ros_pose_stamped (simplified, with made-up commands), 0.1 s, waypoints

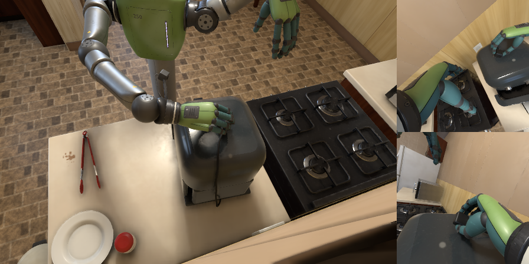R 586 305 351, -23 68 -69, 23 73 64, 30, tips 14 22 124, 21 67 125, 4 68 126, -13 61 122, -28 62 109. L 404 402 492, 0 0 -100, -90 -43 0, 96, tips 15 12 123, 21 -106 124, 4 -106 125, -13 -107 122, -28 -104 102. Camera 954 230 876, -52 1 -86, -8 100 6
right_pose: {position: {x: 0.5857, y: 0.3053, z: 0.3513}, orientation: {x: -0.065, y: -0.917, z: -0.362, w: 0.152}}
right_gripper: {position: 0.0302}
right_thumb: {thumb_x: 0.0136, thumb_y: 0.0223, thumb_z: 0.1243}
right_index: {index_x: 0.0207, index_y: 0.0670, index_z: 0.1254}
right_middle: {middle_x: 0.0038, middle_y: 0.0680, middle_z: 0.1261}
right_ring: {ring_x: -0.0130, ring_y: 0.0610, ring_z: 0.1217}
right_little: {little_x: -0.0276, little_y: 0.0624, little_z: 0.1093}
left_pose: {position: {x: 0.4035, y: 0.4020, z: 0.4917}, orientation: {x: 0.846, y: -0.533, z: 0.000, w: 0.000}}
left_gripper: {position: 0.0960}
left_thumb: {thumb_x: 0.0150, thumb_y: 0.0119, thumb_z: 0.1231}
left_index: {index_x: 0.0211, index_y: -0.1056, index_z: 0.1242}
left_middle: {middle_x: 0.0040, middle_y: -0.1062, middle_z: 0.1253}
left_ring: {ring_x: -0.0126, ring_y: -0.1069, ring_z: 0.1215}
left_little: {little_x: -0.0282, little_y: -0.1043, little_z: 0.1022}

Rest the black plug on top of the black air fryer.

right_pose: {position: {x: 0.5936, y: 0.3078, z: 0.3534}, orientation: {x: -0.067, y: -0.917, z: -0.362, w: 0.153}}
right_gripper: {position: 0.0158}
right_thumb: {thumb_x: 0.0208, thumb_y: 0.0513, thumb_z: 0.1152}
right_index: {index_x: 0.0203, index_y: 0.0514, index_z: 0.1205}
right_middle: {middle_x: 0.0048, middle_y: 0.0565, middle_z: 0.1217}
right_ring: {ring_x: -0.0124, ring_y: 0.0605, ring_z: 0.1214}
right_little: {little_x: -0.0275, little_y: 0.0632, little_z: 0.1093}
left_pose: {position: {x: 0.4029, y: 0.4019, z: 0.4920}, orientation: {x: 0.846, y: -0.533, z: 0.000, w: 0.000}}
